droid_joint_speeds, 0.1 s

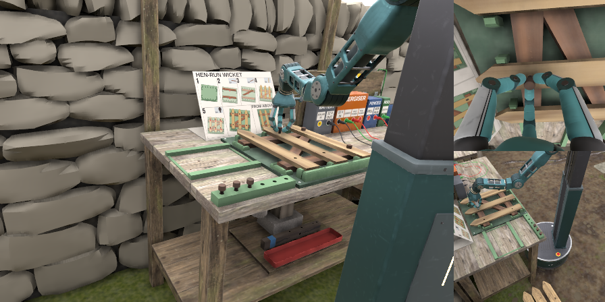R joints -8 36 66 -12 -64 -162, 636 58 59, 0 1 -100, -99 16 1, 17, tips 0 -16 152, 15 8 152, -15 9 152. Torso joints 701. Base. Camera -528 431 388, 93 -13 -35, -11 -99 6

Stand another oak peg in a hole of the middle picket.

[0.00, -0.01, 0.01, 0.00, 0.00, 0.00, 0.85, 0.000, -0.032, 0.002, 0.025, 0.013, 0.004, -0.025, 0.019, 0.005, 0.000, 0.000, 0.000, 0.00]
